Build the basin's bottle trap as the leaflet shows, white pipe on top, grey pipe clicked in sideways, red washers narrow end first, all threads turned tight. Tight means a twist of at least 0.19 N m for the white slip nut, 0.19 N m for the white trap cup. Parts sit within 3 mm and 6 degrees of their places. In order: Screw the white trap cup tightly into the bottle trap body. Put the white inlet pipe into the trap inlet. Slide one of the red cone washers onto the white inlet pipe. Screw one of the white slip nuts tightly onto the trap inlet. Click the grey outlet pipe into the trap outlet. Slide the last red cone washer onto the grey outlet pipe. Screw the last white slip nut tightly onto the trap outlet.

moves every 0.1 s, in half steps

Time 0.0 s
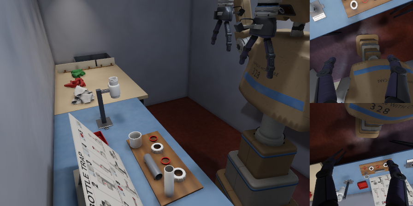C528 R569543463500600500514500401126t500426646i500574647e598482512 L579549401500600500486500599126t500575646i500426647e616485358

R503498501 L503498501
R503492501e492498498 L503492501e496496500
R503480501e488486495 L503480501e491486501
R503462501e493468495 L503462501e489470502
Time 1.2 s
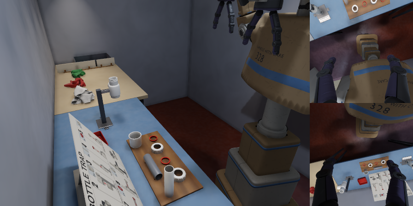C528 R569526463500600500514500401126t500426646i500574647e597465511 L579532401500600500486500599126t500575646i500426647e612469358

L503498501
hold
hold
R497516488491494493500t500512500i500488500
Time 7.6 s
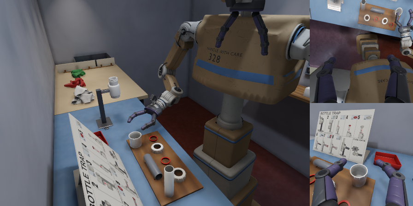C528 R475623434434517427426500567074t500455646i500545647e517597538 L562532397500600500439500579126t500575646i500426647e613469375

hold
hold
hold
hold
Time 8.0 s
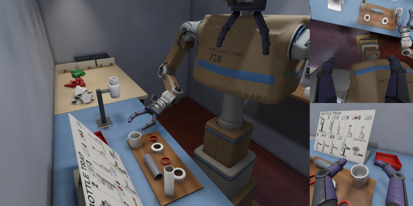C528 R475623434434517427426500567074t500455646i500545647e516597538 L562532397500600500439500579126t500575646i500426647e613469375

R500498500
hold
hold
hold
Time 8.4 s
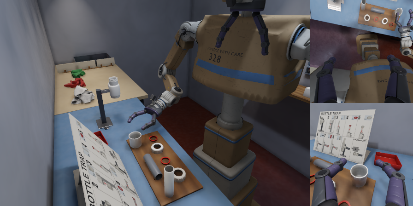C528 R475623434434517427426500567074t500455646i500545647e516597538 L562532397500600500439500579126t500575646i500426647e613469375

L504498500
R503500501
R504508500
R507520500
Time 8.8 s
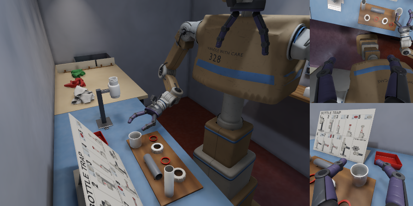C528 R475624434434517427426500567074t500455646i500545647e516597537 L562532397500600500439500579126t500575646i500426647e613469375

R509538499500502500500
R511550498
R506550494502502499500
R499544491502502499500
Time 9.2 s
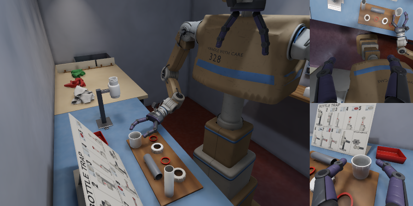C528 R476633434433517427426500568074t500455646i500545647e520600534 L562532397500600500439500579126t500575646i500426647e613469375

R492534486
R488526484
R489516485
R492510491t500505500i500494500
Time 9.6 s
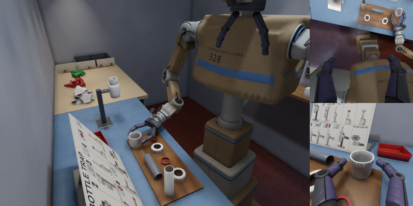C528 R474640430433517428427500568074t500455646i500545647e522602529 L562532397500600500439500579126t500575646i500426647e613469375

R497504495t500511500i500488500
Rt500511500i500488500
R502498499t500512500i500488500
Rt500503499i500495499
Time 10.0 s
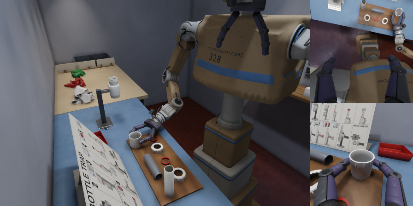C528 R473640430433517428427500568053t500465647i500535647e521602528 L562532397500600500439500579126t500575646i500426647e613469375

Rt500511497i500482496
Rt500520494i500469490
Rt500524493i500464488
Rt500526492i500463487
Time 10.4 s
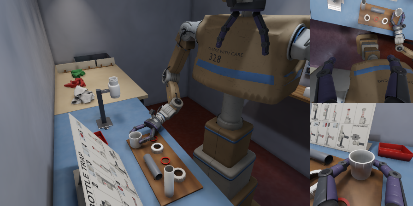C528 R473640430433518428427500568051t500466646i500533646e521602528 L562532397500600500439500579126t500575646i500426647e613469375

hold
hold
hold
hold
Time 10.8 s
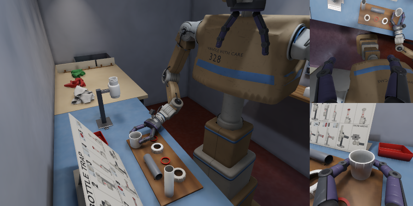C528 R473640430433518428427500568050t500467646i500533646e521602528 L562532397500600500439500579126t500575646i500426647e613469375

R502498503
hold
hold
hold
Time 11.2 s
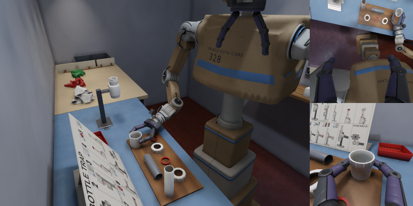C528 R473640430433517428427500568050t500467646i500533646e521602528 L562532397500600500439500579126t500575646i500426647e613469375

R502490499
R503478501
R503464501e484492509
R502452503500502500500e482490513
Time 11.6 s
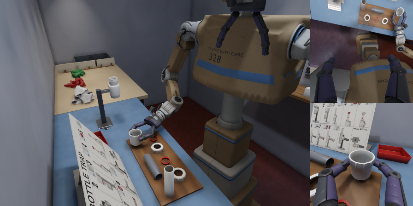C528 R473636430433518428427500568050t500467646i500533646e520601530 L562532397500600500439500579126t500575646i500426647e613469375

R503442510500508500500
R505434520498518501500
R510420533499532503500
R514416543499542503500
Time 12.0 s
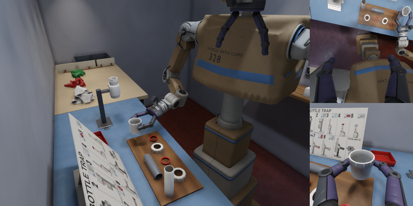C528 R474622436422517439438500579050t500467646i500533646e522601531 L562532397500600500439500579126t500575646i500426647e613469375

R513428541500540500500e578528466
R508450530500530500500e572522469
R504472519e549514481
Re520506491
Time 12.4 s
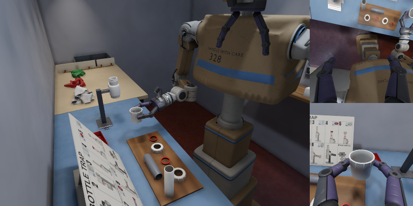C528 R475613441413518453453500588050t500467646i500533646e535606526 L562532396500600500439500579126t500575646i500426647e613469375

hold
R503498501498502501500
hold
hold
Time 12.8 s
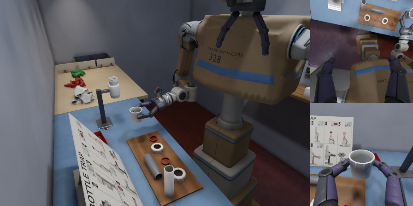C528 R475613441413517454454500589050t500467646i500533646e536606526 L562532397500600500439500579126t500575646i500426647e613469376

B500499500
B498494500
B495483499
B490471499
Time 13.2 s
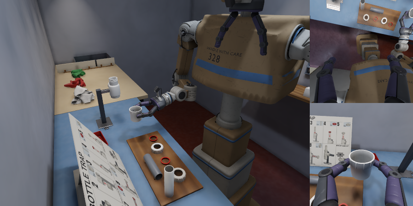C528 R475613443413517454454500589050t500467646i500533646e535606529 L562532398500600501439499579126t500575646i500426647e612469378

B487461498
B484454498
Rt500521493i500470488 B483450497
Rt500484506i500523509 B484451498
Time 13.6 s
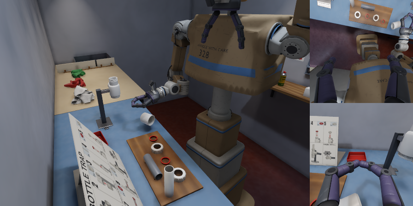C528 R467613466412517455454500589000t500489640i500502637e530606547 L554532421500600500439500580126t500575646i500426647e605469396

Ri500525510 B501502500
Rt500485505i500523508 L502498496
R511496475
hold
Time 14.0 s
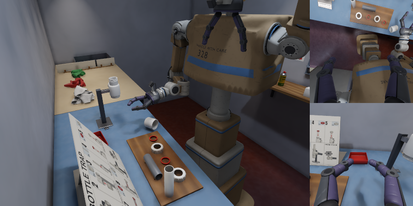C528 R469613457413518455454499589038t500472646i500527647e530607544 L556533410500600502439498579126t500575646i500426647e606470392

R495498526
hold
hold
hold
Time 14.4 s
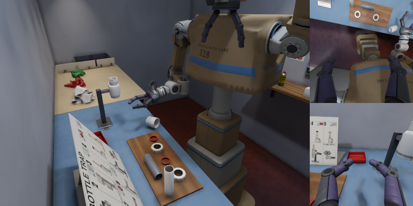C528 R468614464413517454454501589039t500472646i500527647e530606547 L555532419500600499439501579126t500575646i500426647e606469396

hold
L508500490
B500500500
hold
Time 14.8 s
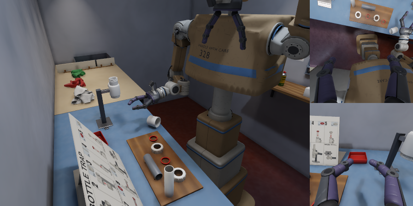C528 R468613462413517455454500589039t500472646i500527647e530606546 L555532417500600500439500579126t500575646i500426647e606469395

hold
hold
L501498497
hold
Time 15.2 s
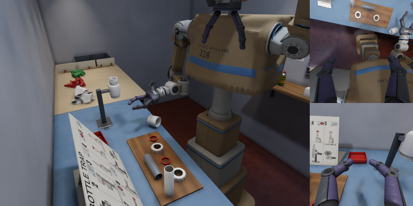C528 R468613462413517455454500589039t500472646i500527647e530606546 L555532417500600500439500579126t500575646i500426647e606469396

Rt500498500i500503500
R510490494497492502500t500486500i500515500
R521482481493482504500t500483500i500517500
R536470463487466510500
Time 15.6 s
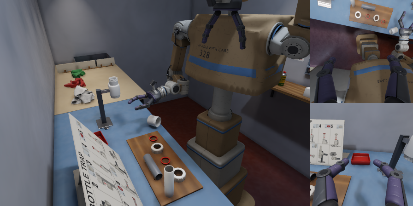C528 R471611459416514447447502585067t500458646i500541647e529605548 L555532417500600500439500579126t500575646i500426647e606469396

R549460446482454513500
R557454439480446514500
R557454439480446514500
R558454436481444516500
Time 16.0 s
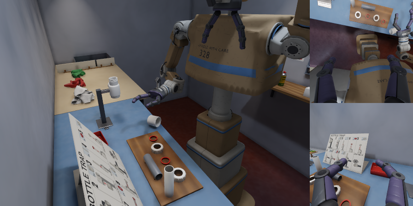C528 R482602446439498420420505560073t500455646i500544647e519601555 L555532417500600500439500579126t500575646i500426647e606469396

R561454434479442515500e421468504
R563456438483440515500
R565464445489438516500
R569478464498440517500
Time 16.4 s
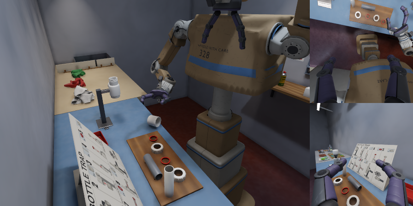C528 R496594434477485404403501524073t500455646i500545647e505595555 L555532417500600500439500579126t500575646i500426647e606469396

R576494483508438518500
R579502496513440518500
R576506499514444520500
R576508499514444520500
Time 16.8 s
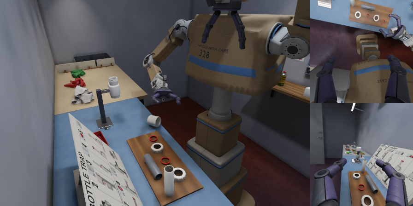C528 R512596433517493402402488484073t500455646i500545647e493586555 L555532417500600500439500579126t500575646i500426647e606469396

R578510498515440521500
R569516503520442523500
R555524512524448525500
R536536525533458529500e448442466
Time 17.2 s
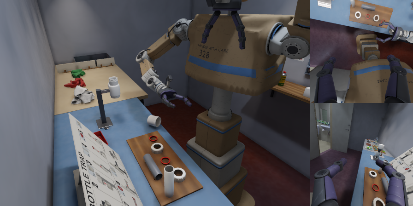C528 R526601434551511415417479448073t500455646i500545647e483578549 L555532417500600500439500579126t500575646i500426647e606469396

R517546537541466534500
R504550542545470536500
R501550541544472535500
R501552541545470536500
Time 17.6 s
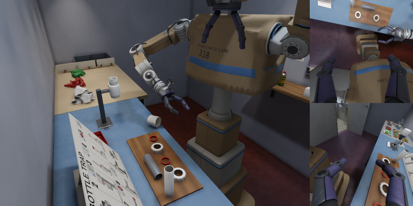C528 R527612443560547435435480426073t500455646i500545647e475567543 L555532417500600500439500579126t500575646i500426647e606469396

R499552542545470536500
R486542543546478538500
R468530544547488540500
R448518546545498545500e482434438
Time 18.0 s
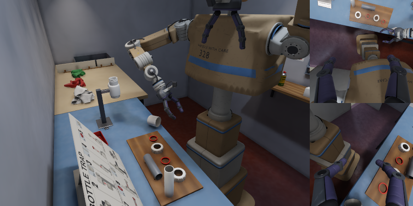C528 R522622453550578462450491414073t500455646i500545647e470558531 L555532417500600500439500579126t500575646i500426647e606469396

R436510549544504548500
R432506547542508547500
R436504545538510545500e500440433
R436504545537510548500e507430422
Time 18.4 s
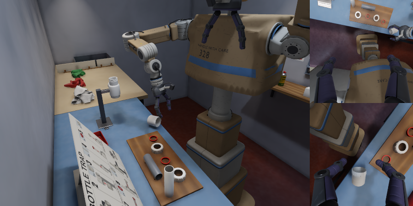C528 R507624463520597485446498416073t500455646i500545647e468545520 L555532417500600500439500579126t500575646i500426647e606469395

R434506546538510549500e517422411
R440504540532508544500e523428417 Le497500499
R454502529525508534500e523450436
R476502519515504521500e517474458
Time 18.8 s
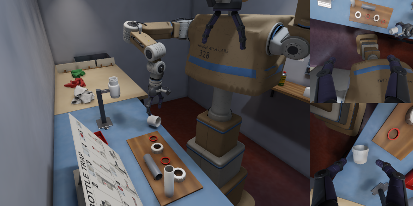C528 R495626471492600505442500419073t500455646i500545647e472532506 L555532417500600500439500579126t500575646i500426647e606469396

R491498508e508486479
R499498503
hold
hold
